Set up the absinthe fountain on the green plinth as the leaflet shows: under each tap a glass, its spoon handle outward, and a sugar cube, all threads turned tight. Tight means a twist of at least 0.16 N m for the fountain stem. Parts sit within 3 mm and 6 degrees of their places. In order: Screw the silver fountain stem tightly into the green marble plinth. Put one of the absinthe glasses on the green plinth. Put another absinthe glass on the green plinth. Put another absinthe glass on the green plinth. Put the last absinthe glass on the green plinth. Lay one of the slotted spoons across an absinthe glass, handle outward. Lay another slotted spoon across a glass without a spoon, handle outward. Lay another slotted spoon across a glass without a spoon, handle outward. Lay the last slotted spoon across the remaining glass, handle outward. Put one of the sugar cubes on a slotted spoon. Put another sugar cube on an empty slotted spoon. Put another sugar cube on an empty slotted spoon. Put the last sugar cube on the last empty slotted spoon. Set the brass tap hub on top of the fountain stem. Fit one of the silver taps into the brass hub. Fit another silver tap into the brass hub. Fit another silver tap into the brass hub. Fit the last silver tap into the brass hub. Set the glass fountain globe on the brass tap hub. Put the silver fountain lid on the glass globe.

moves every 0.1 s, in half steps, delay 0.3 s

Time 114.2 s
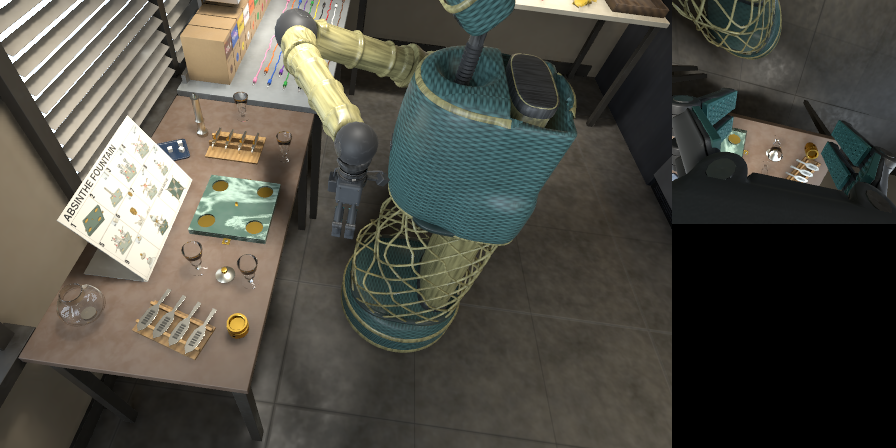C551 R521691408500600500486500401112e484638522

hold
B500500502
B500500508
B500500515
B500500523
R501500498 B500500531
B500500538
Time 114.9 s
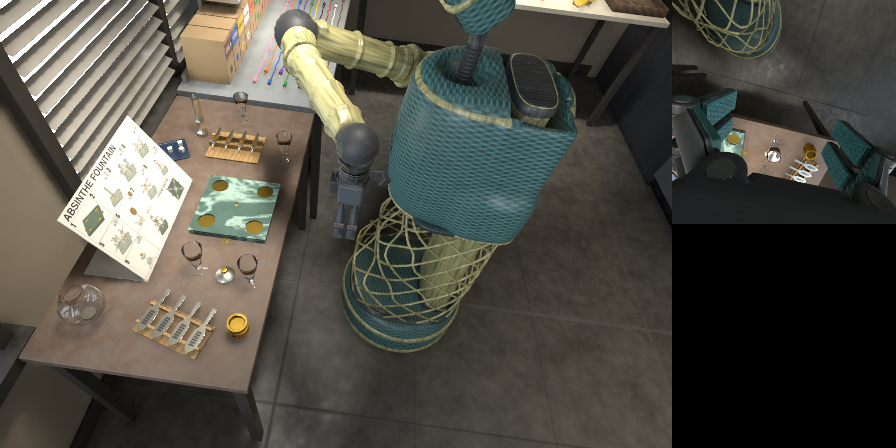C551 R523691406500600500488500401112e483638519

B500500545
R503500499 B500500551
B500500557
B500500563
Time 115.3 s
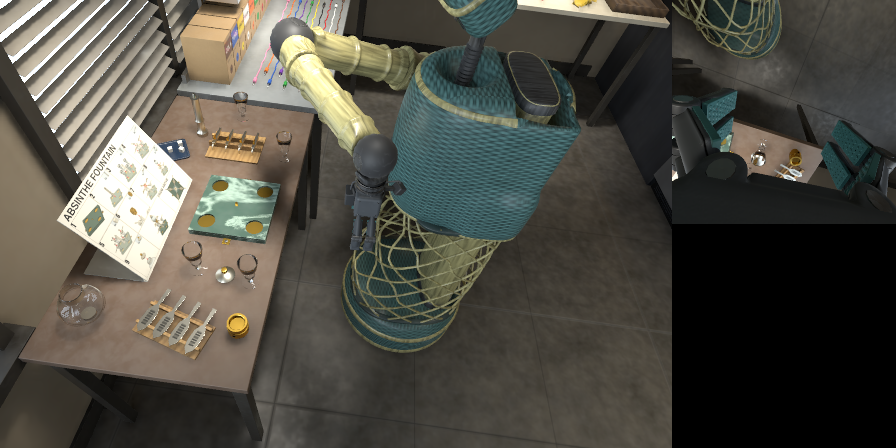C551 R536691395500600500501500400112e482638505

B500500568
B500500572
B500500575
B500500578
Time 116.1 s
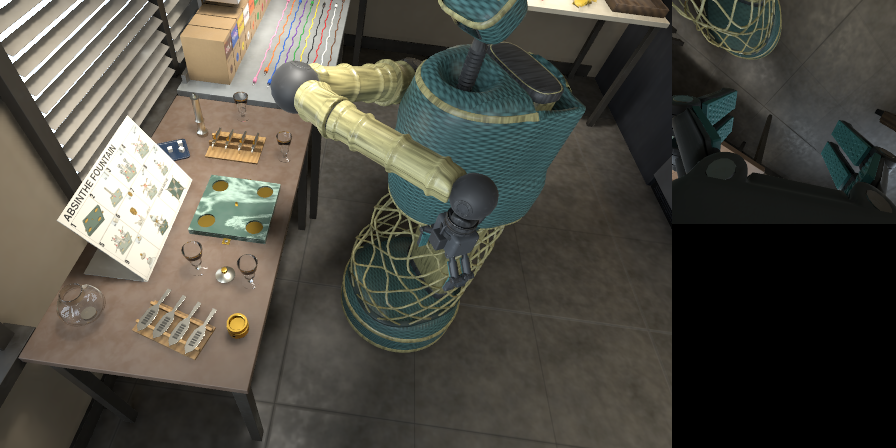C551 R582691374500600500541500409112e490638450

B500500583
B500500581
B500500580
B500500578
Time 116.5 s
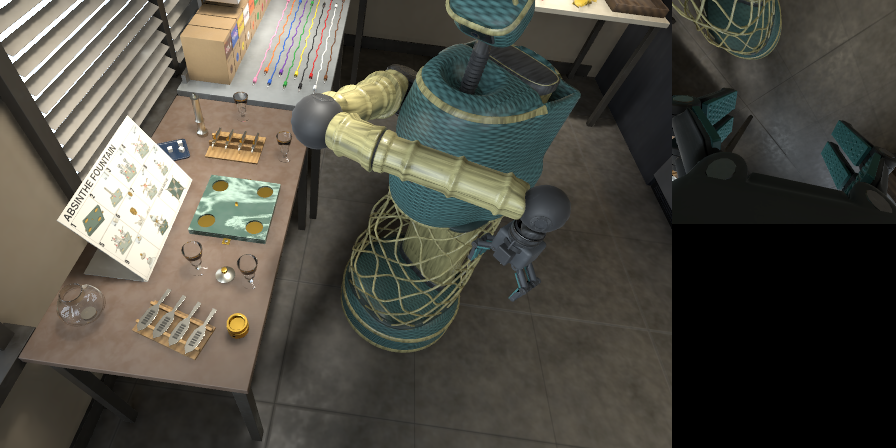C551 R614691371500600500562500422112e506638422

B500500573
B500500569
B500500565
R498500499 B500500559
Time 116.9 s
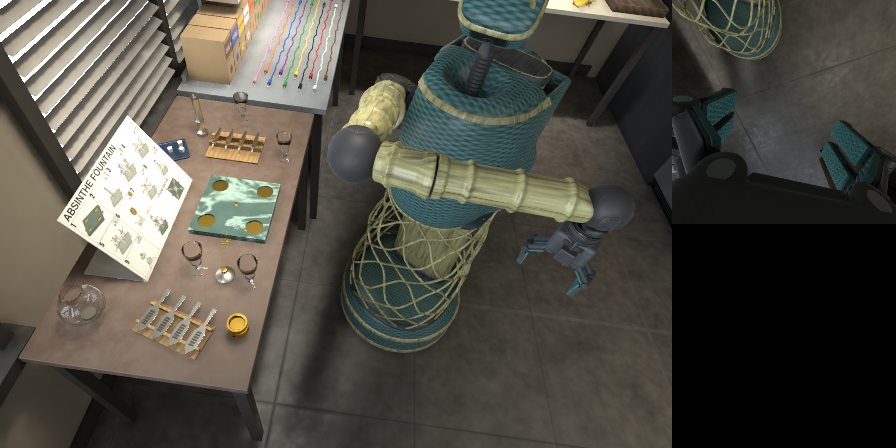C551 R643691375500600500579500438112e526638399

B500500553
B500500548
B500500541
B500500534
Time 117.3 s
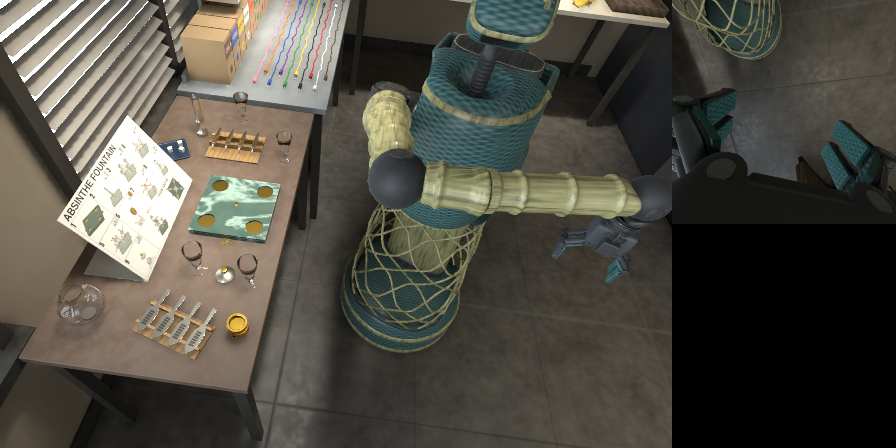C551 R665691383500600500589500454112e545638386

B500500526
R497498501 B500500519
B500500511
R498500499 B501500504
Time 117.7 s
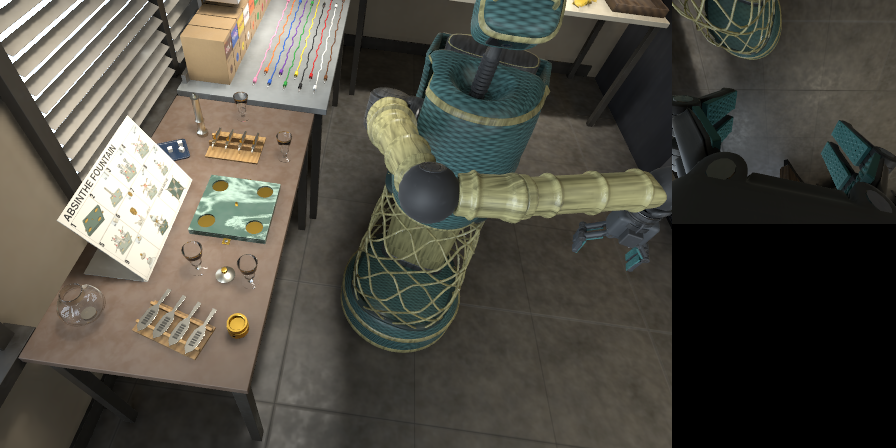C551 R677691389500600500593500463112e557638379

B506500500
B513500499
B522500499
B530500500
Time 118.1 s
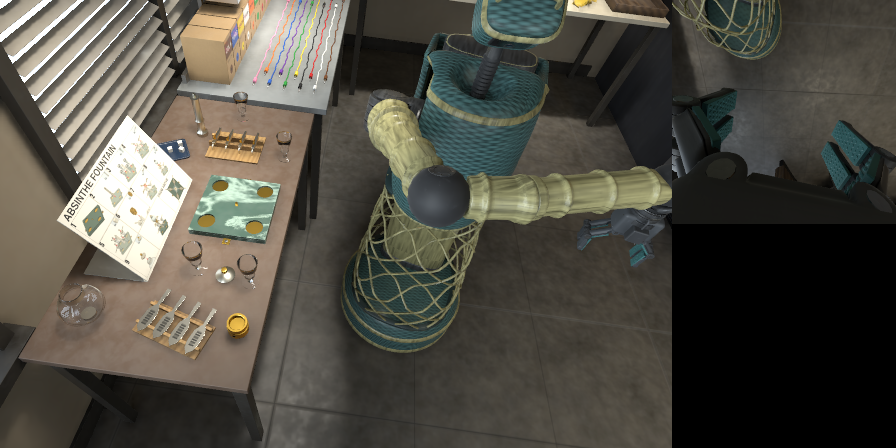C551 R678691390500600500594500465112e559638377

B538500500
B545500500
B551500500
B557500500
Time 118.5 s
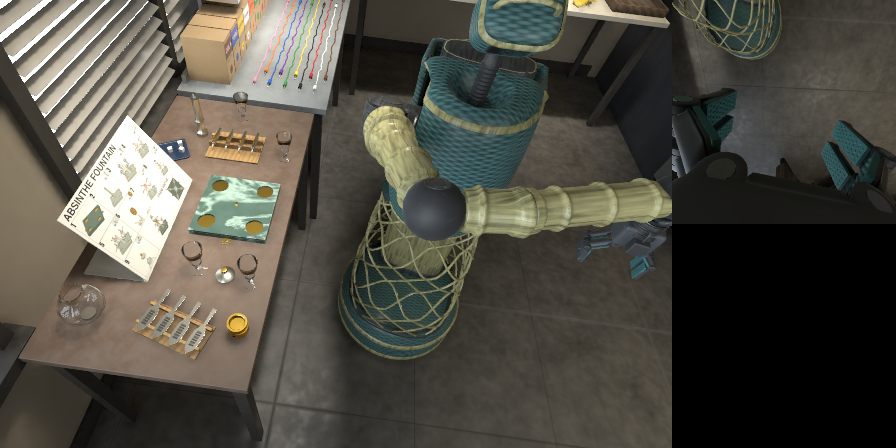C551 R674691378500600500594500465112e554638366

B562500500
B566500500
B569500500
B570500501
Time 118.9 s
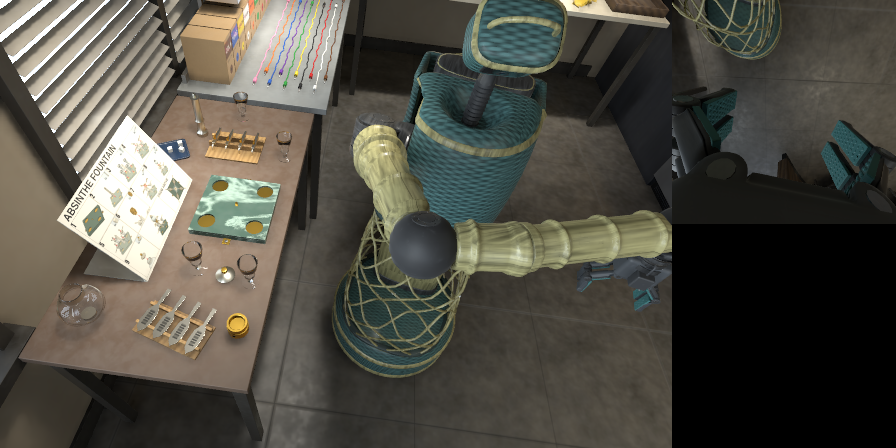C551 R665691355500600500594500465112e546638343

B571500501
B570500500
B569500500
B566500500
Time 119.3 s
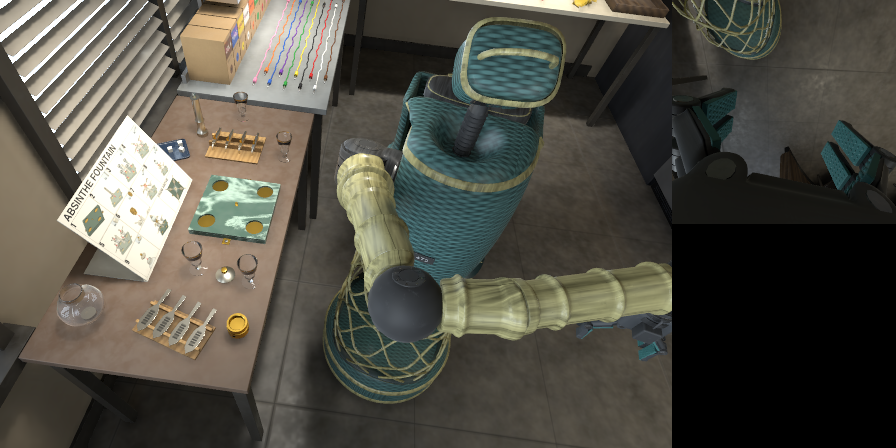C551 R655691327500600500594500465112e535638314

B562500500
B558500500
B553500500
B546500500
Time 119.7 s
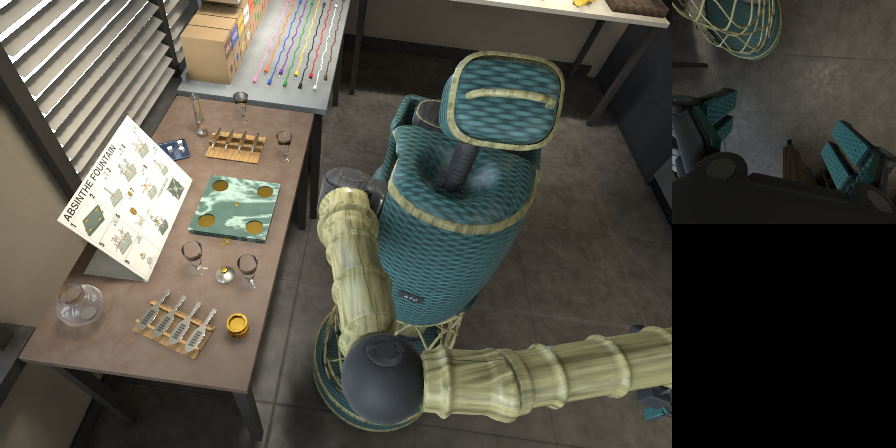C551 R644691300500600500594500465112e525638288

B539500500
B532500501
B524500501
B515500500
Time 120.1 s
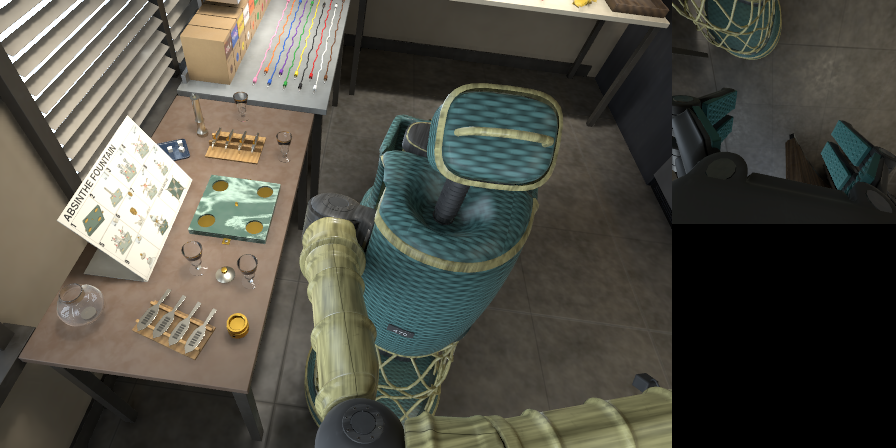C551 R637691280500600500594500465112e518638268

hold
B501500497
B500500491
B500500484
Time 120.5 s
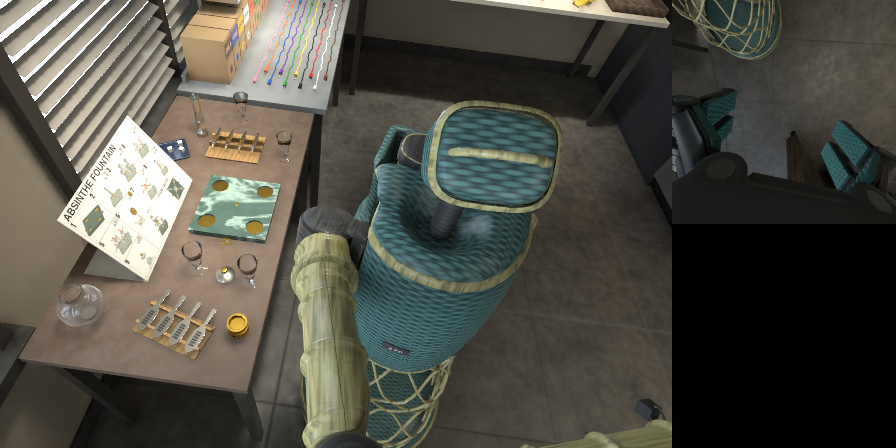C551 R635691274500600500594500466112e515638261

B499500478
R497498501 B499500472
B500500465
B500500459
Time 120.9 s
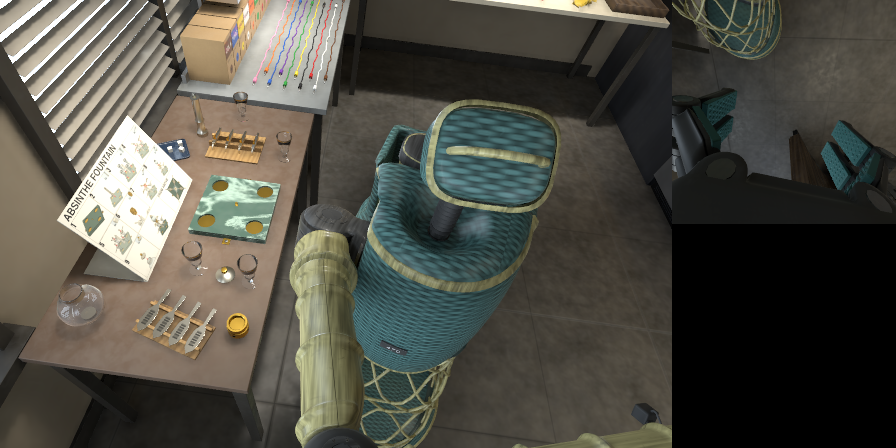C551 R630691271500600500592500462112e510638264

B500500453
R500500500 B500500447
B500500443
B500500438
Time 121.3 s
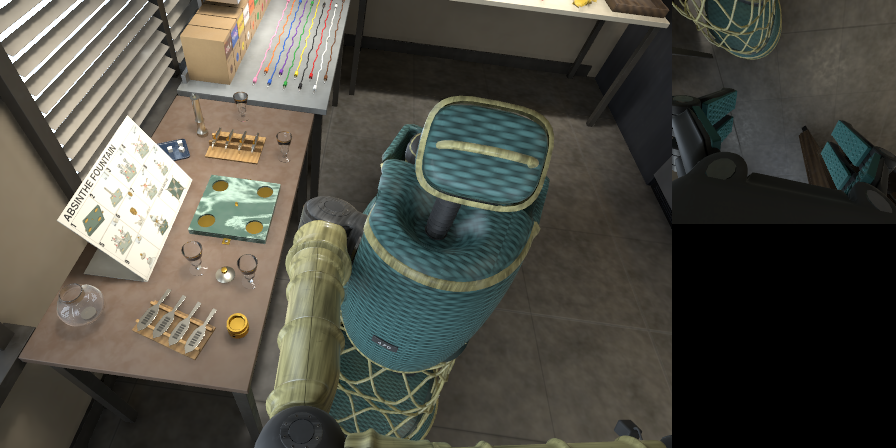C551 R616691264500600500587500451112e496638272

B500500433
B500500429
B500500426
B500500423
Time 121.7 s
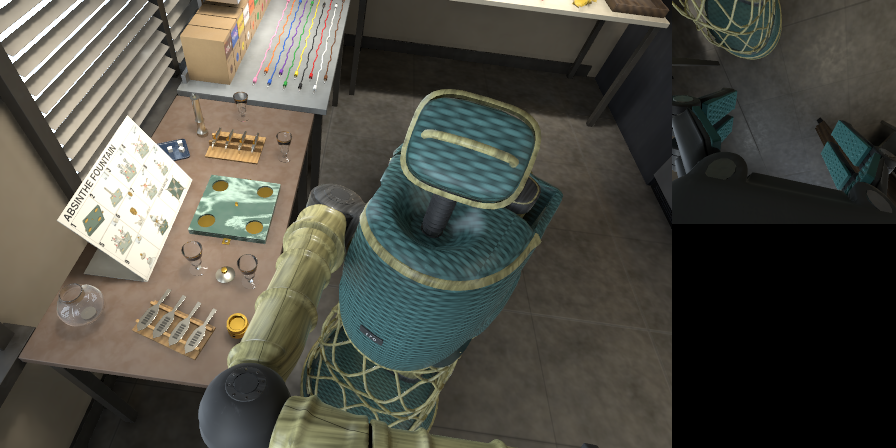C551 R594691257500600500576500435112e477638286

B500500420
R499498502 B500500418
B500500417
R500500500 B500500415
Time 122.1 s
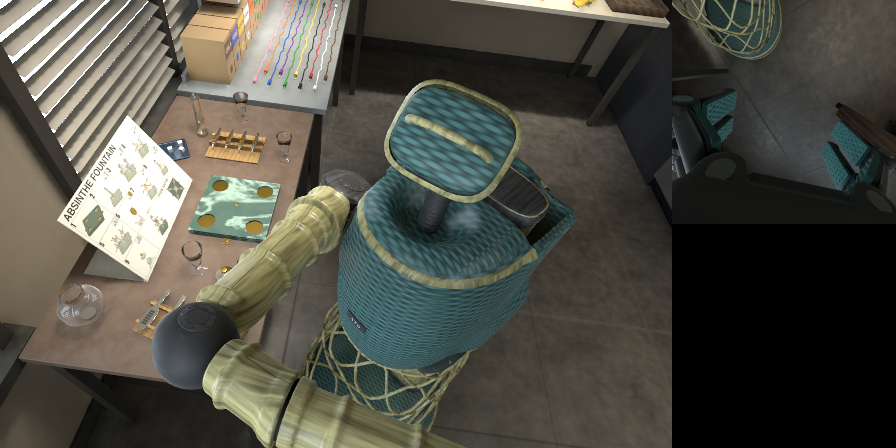C551 R564691254500600500559500419112e458638310

B500500415
B500500416
B500500416
B500500417
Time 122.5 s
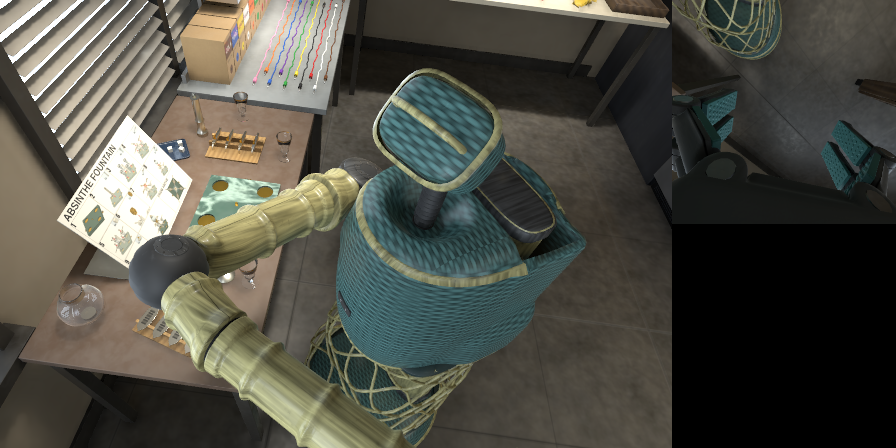C551 R532691259500600500537500407112e444638340

B500500419
B500500421
B500500424
B500500427
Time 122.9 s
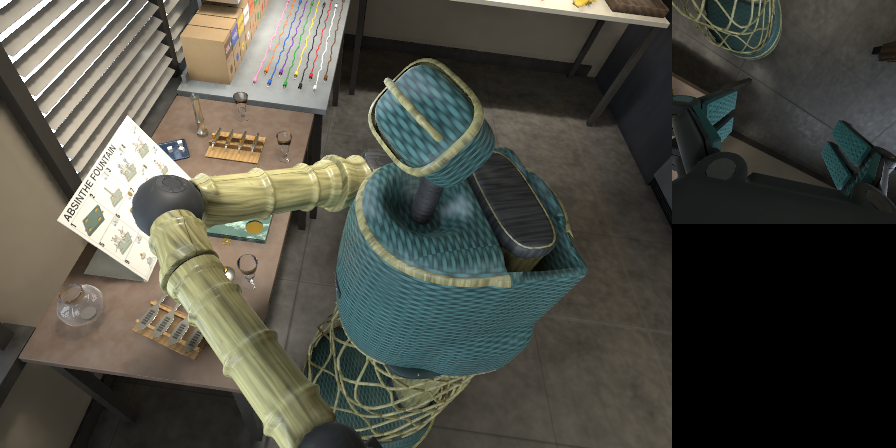C551 R503691271500600500512500401112e437638372

B500500431
B500500435
B500500440
B500500444
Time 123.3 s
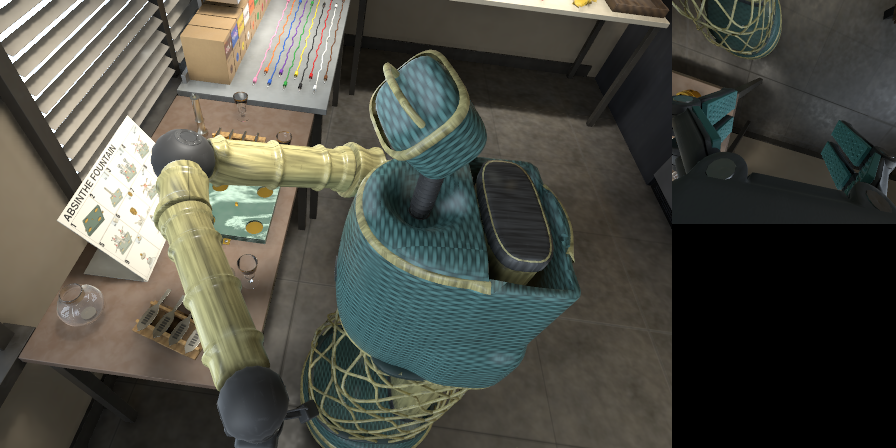C551 R480691288500600500490500400112e439638401

B500500450
B500500456
R501500498 B500500461
B500500467
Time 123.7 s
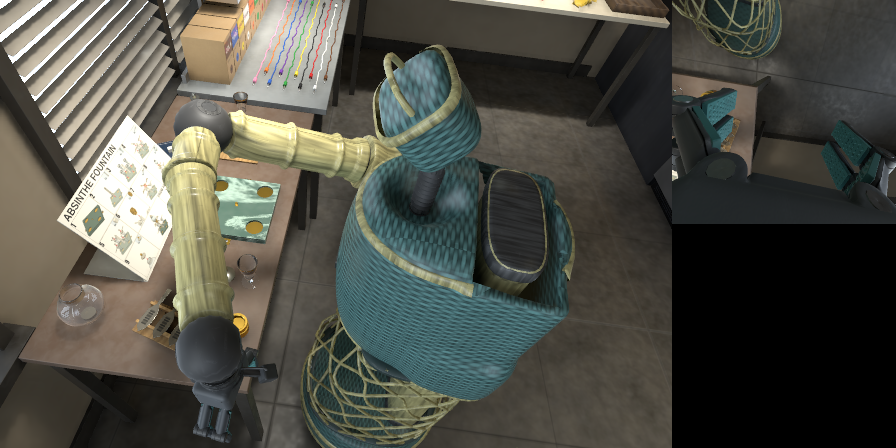C551 R466691304500600500473500404112e444638422

B500500474
R501500498 B500500481
B500500487
R501500498 B500500494
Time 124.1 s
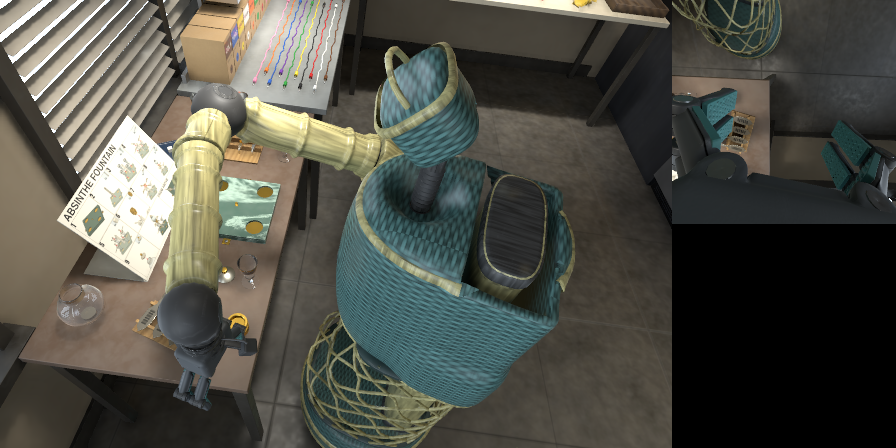C551 R459691315500600500464500407112e449638434

hold
hold
R494502526
R484506554
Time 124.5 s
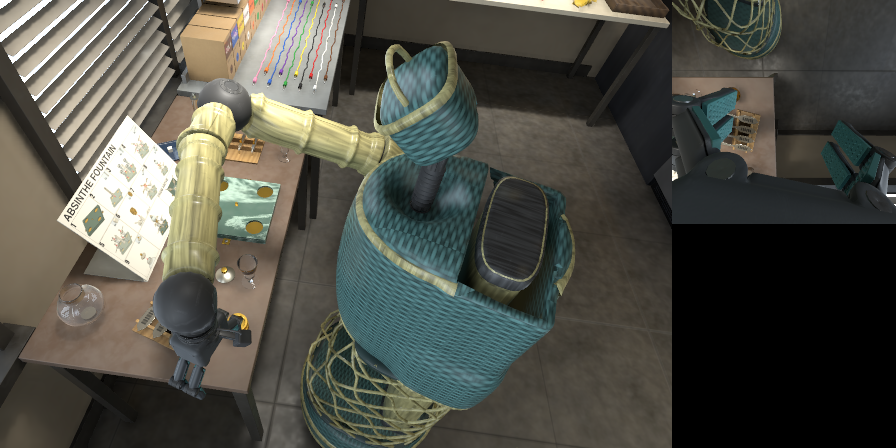C551 R457691317500600500461500408112e450638437

R478506574
R477508580
R475510588
R470512599
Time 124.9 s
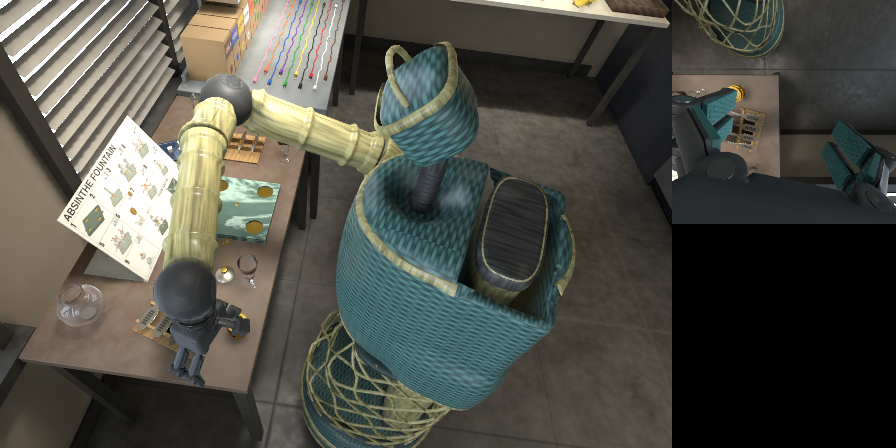C551 R454692327500600500461500408112e450639447

R469510605
R470510604
R470510604
R470510604e525524598
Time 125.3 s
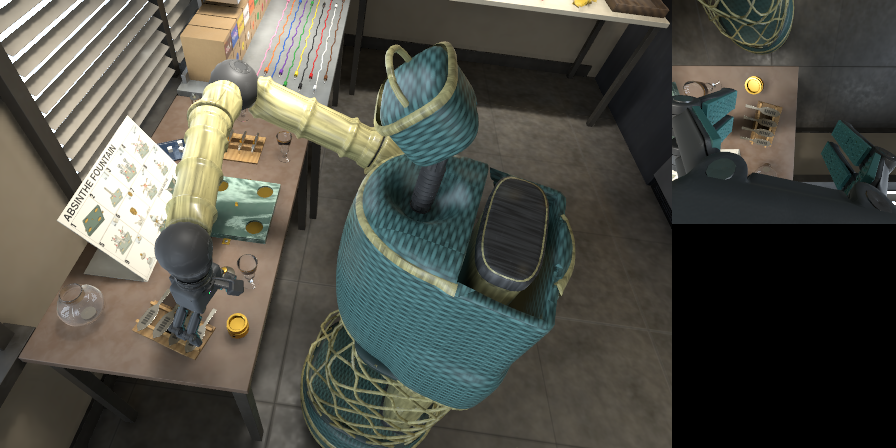C551 R449695348500600500461500408112e452642468

R470510604e528526595
R470512604e533524591
R468510603e536524588
R471510602
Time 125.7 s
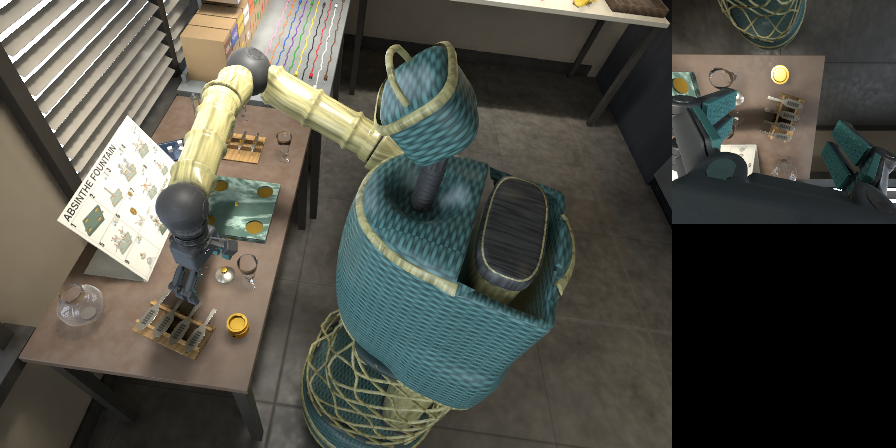C551 R443697370500600499462500408112e458648490

R471512602
R468510603
R470510604
R471512602
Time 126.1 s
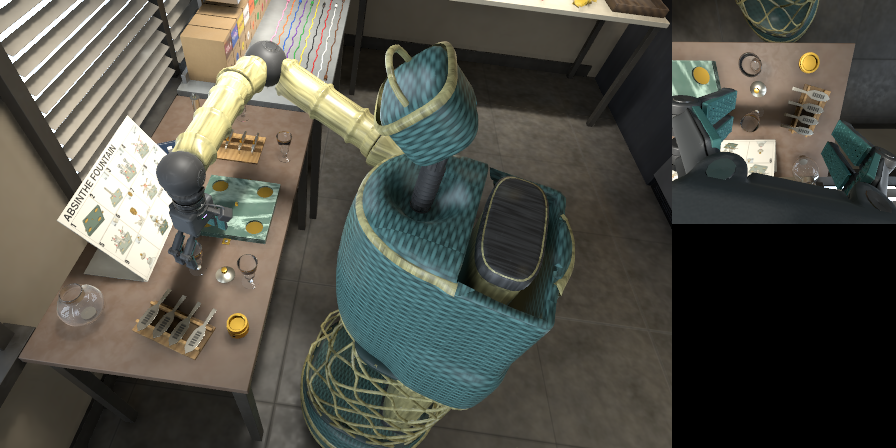C551 R436700393500600500462500408112e467653509

R471512602e549528567
R468510603
R468510603
R470510604
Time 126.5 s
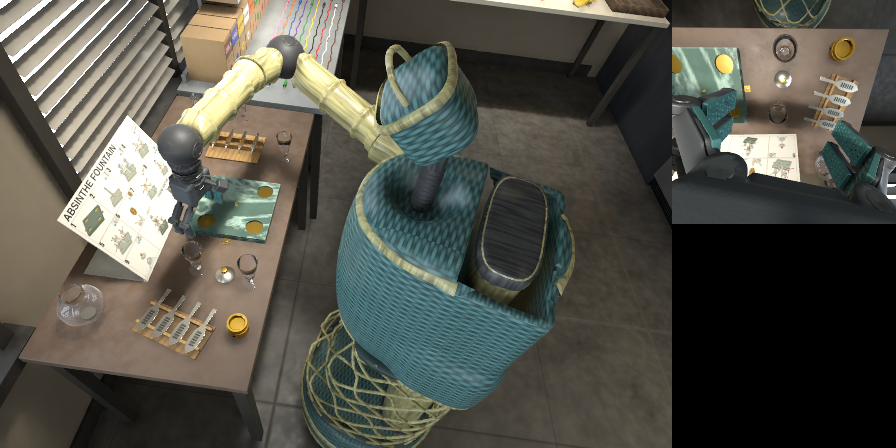C551 R430702416500600500462500408112e479658525

R471510602
R471512602e550522548
R469512601e549524545
R468510603e547518540
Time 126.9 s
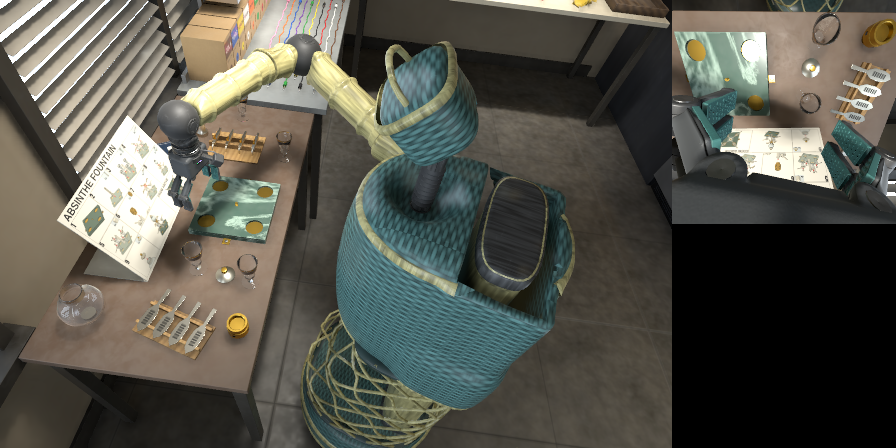C551 R424705438500600500462500408112e490662537

R471510602e544514533
R471510602e541512530
R470512604e538512526
R469510601e537514525
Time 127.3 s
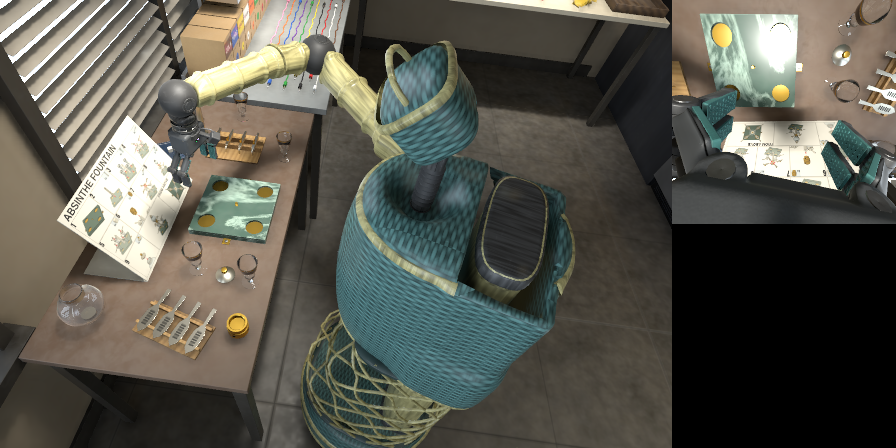C551 R417707461501600500462500408112e501667546

R469510601
R469510601
R471512602
R471510602501500503500
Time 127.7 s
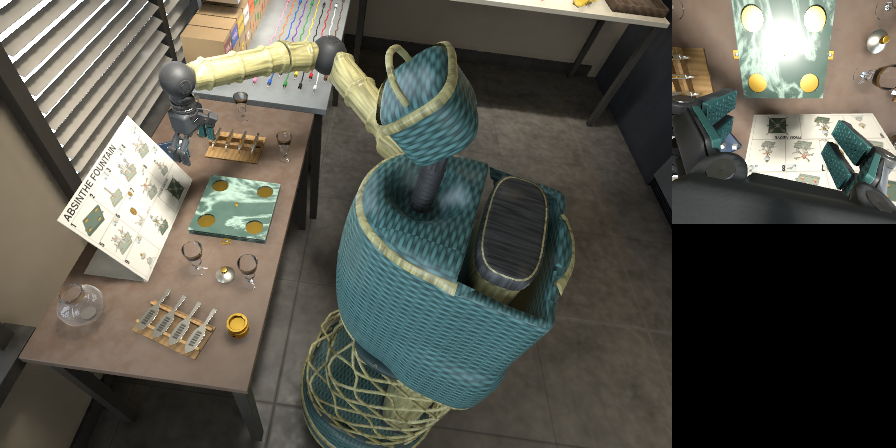C551 R411709484501600499462500408112e509669551

R469510601e517514511
R468512603
R468512603
R469510601
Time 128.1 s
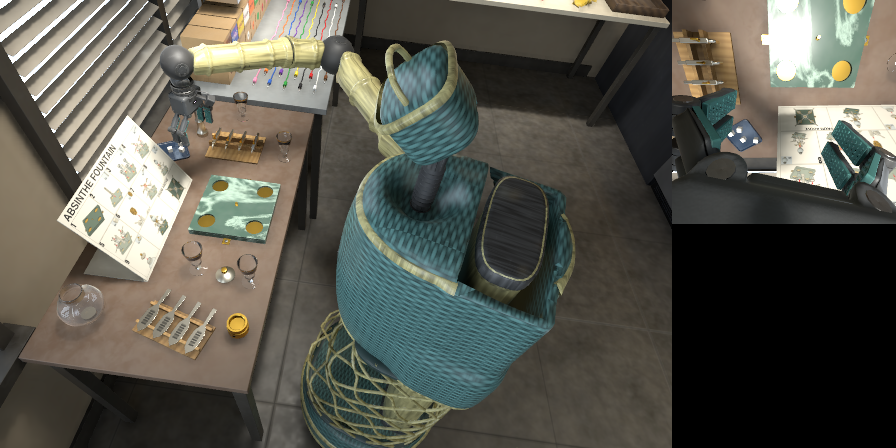C551 R405712506500600499462499408112e514671554

R469508601
R469510601
R469510601e491508495
R470510599e486508493
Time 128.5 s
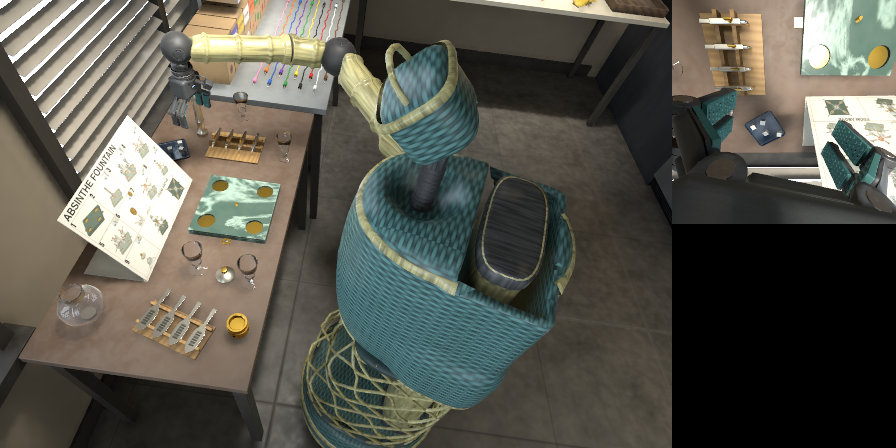C551 R399715529500600499462499408112e515672555

R468508598e477504488
R470508595e473502486
R475508575e479502487
R481506555e483504489
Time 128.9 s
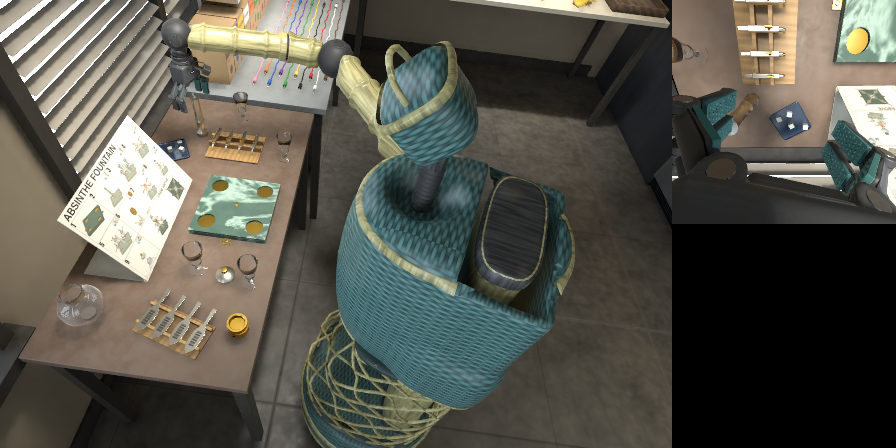C551 R392717552500600499462499408112e512674553

R484502546
R484502541
R490500524
hold
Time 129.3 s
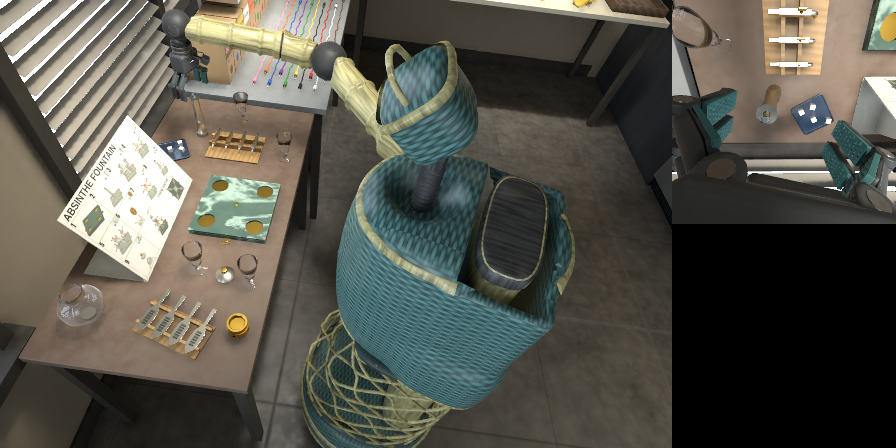C551 R388719566500600499462499408112e507675550

hold
R499498497
hold
hold
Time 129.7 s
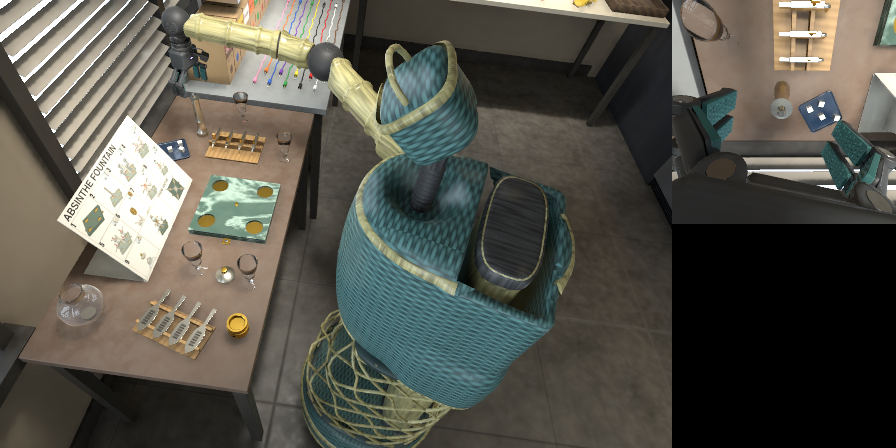C551 R387719570500600499462499408112e505674550

R499498497
hold
hold
hold
hold
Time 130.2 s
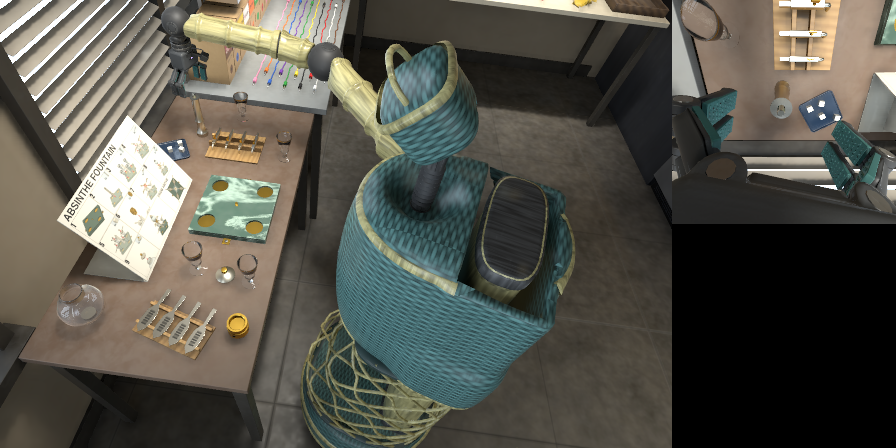C551 R387719569500600500462500408112e505674549

hold
R499498497
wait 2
R501498498
hold
R501502498500500500460
R502524501500500500460
R505548503500500500461
R506564505
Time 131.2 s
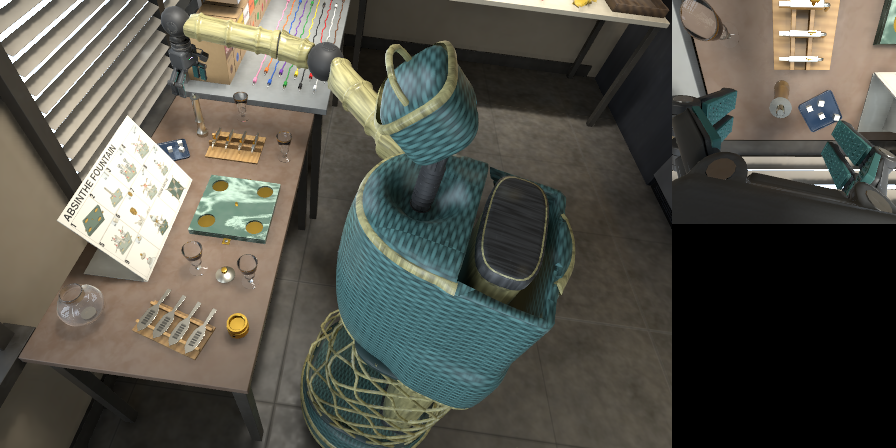C551 R387719569500600500462499408109e505674549

R504568504
R504554502
R501532498
R501514498
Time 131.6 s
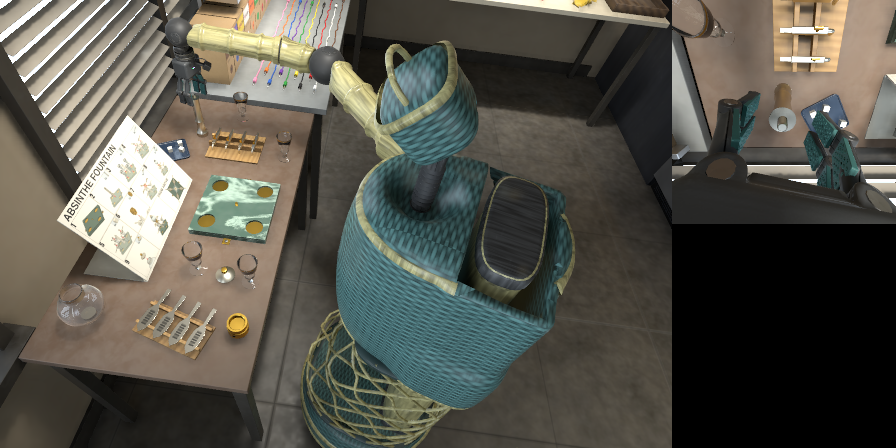C551 R388732570500600499462499408070e507680551

R501502498503500499500
R501498498
R499498497500500500500
hold
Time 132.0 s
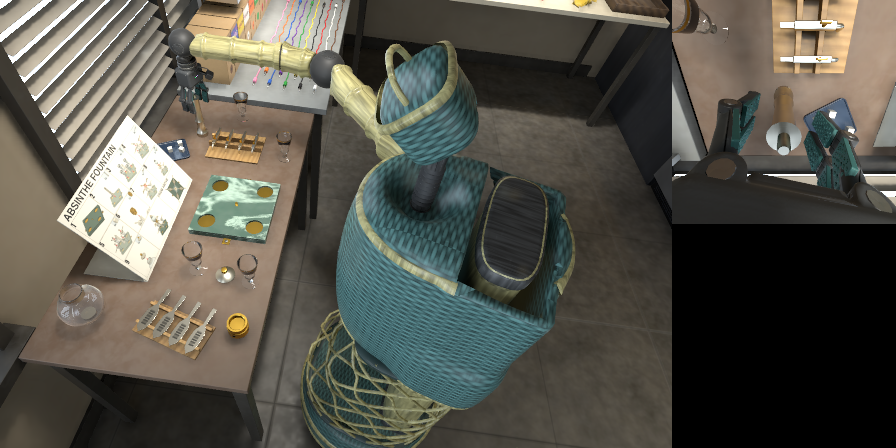C551 R388737571500600500461500408070e507681551

hold
R501498498
hold
hold
hold
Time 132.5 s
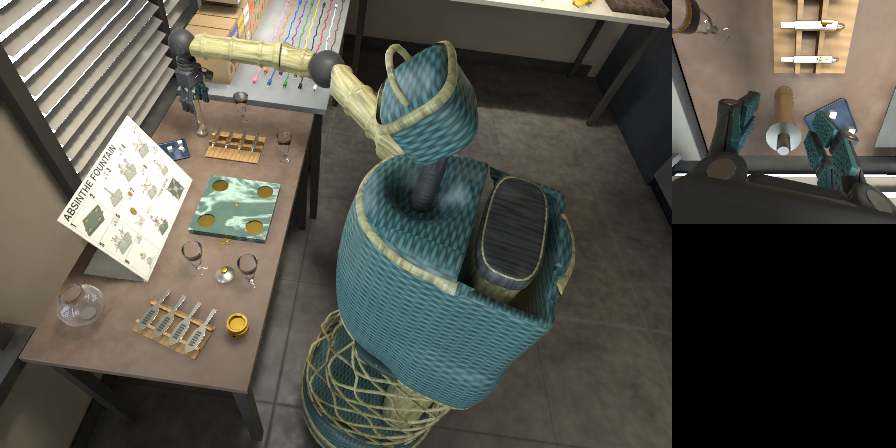C551 R388737570500600500461500408070e507681551

R498498499500500500460
R499496497500500500460
R499496497500500500460
R501498498500500500460
R500500500500500500470
hold
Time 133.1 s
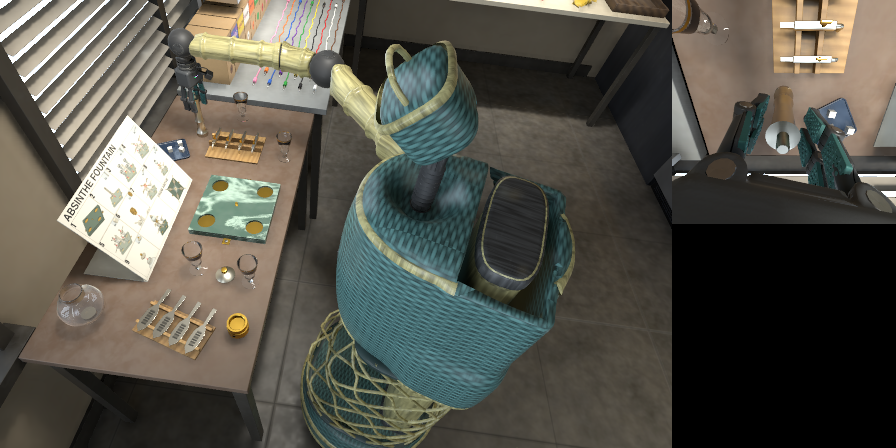C551 R388736570500600500461500408030e507681551

hold
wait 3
R500474496
R504446493
R511416479500494500500
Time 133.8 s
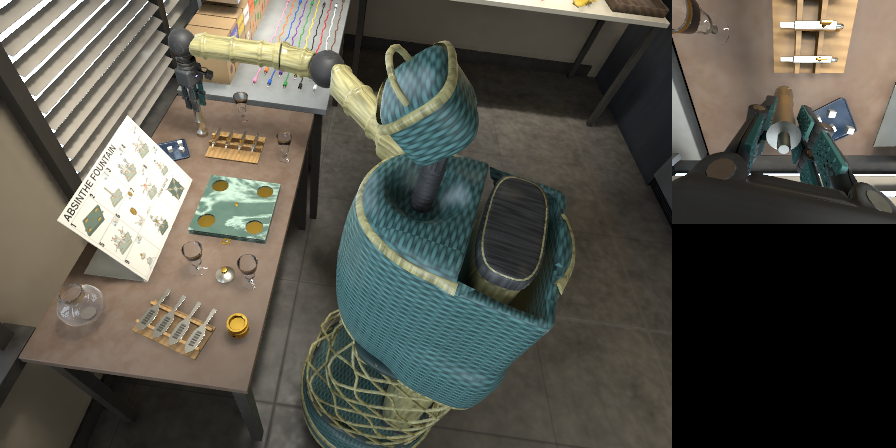C551 R388736570500600500461500408029e507681551

R521406459500490500500e518466509
R533424436500484500500e534478517
R542452418500478500500
R549478408500476500500
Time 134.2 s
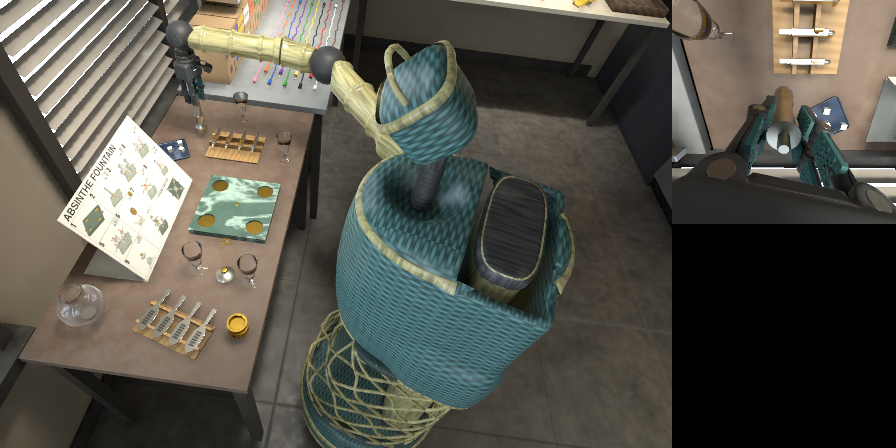C551 R390724567500600500464500407029e509675552

R552494401498474499500
R552502398498474499500
R551502400499474497500
R552500401499474497500e521510511
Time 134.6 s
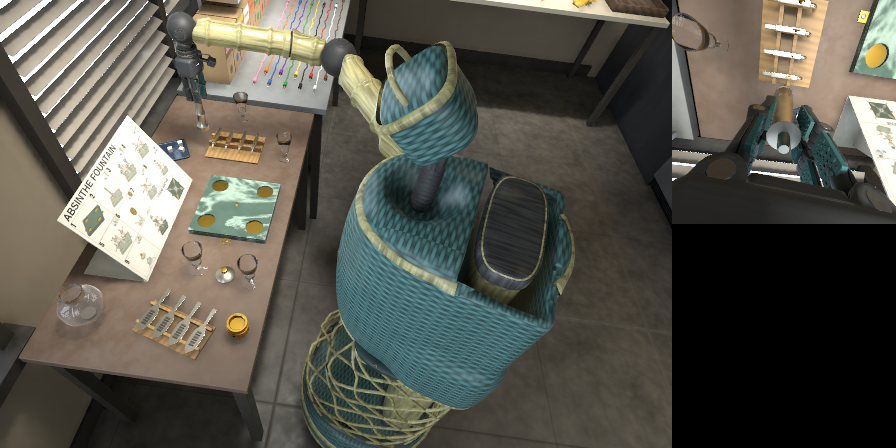C551 R399716550499600501479501402029e519673557

R551500400498474499500e524510510
R551502400498474499500e521502508
R553504399499474497500e511506505
R551500400498474499500e505504503
